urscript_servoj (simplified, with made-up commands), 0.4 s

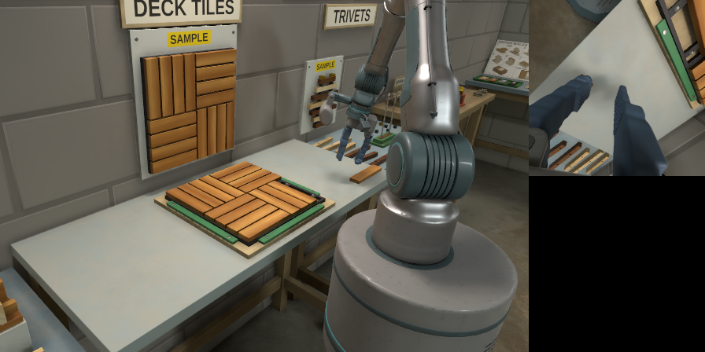R joints 48 29 116 19 36 -6, 393 -333 93, 16 11 -98, 83 53 19, 40. Torso joints 196. Base. Camera -194 740 582, 58 -69 -43, -75 -66 5
servoj([0.8382, 0.4996, 2.0180, 0.3310, 0.6207, -0.1081])
rq_move(141)
set_torso([0.196])
set_base([0.000, 0.000, 0.0000])

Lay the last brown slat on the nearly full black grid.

servoj([0.9376, 0.5561, 1.9419, 0.3859, 0.5937, 0.0411])
set_base([0.000, 0.000, -0.0001])
